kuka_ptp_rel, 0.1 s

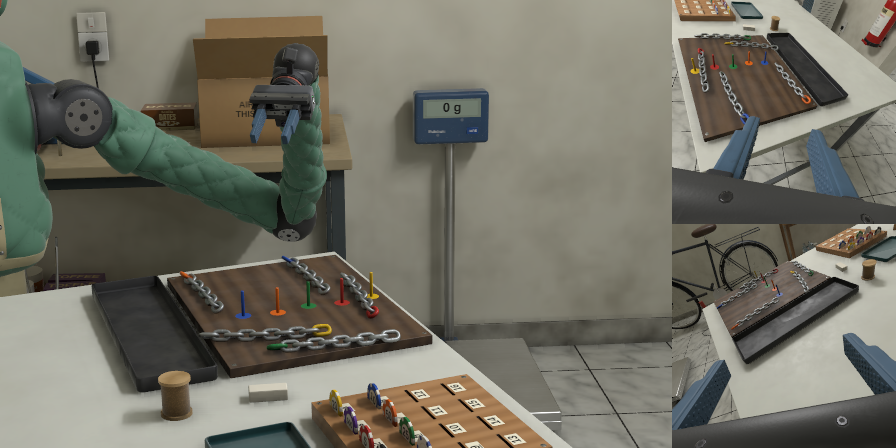R joints 49 43 -26 128 -102 65 9, 687 -109 186, 46 80 -39, 85 -53 -7, 110. L joints 3 56 39 131 -83 80 -8, 550 479 191, 68 -57 -46, -65 -76 0, 47. Torso joints 444. Camera 2372 -289 617, -86 42 -29, 45 89 -2

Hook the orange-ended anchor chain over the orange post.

L: PTP_REL {A1 2.23, A2 2.05, A3 -4.82, A4 0.09, A5 -3.27, A6 -3.52, A7 3.31}
L: GRIP(32.5)
